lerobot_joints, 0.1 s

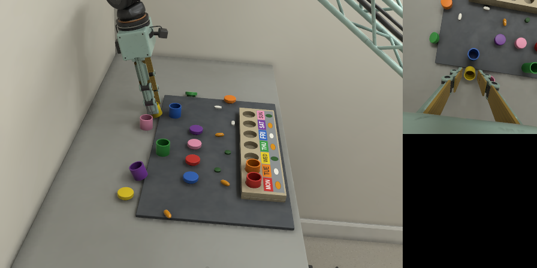R joints 2 58 68 -8 65 148, 945 -74 51, -19 -13 -97, -56 83 0, 50. Torso joints 145. Base. Camera 103 904 766, 47 -70 -54, -80 -59 7
{"j1.pos": 1.8, "j2.pos": 57.7, "j3.pos": 68.4, "j4.pos": -8.5, "j5.pos": 64.9, "j6.pos": 148.1, "grip.pos": 28, "t1.pos": 144.5, "forward.pos": 0.0, "left.pos": 0.0, "turn_left.pos": 0.0}

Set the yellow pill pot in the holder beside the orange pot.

{"j1.pos": 1.8, "j2.pos": 57.7, "j3.pos": 68.4, "j4.pos": -8.5, "j5.pos": 64.9, "j6.pos": 148.1, "grip.pos": 17, "t1.pos": 144.5, "forward.pos": 0.1, "left.pos": 0.0, "turn_left.pos": 0.0}
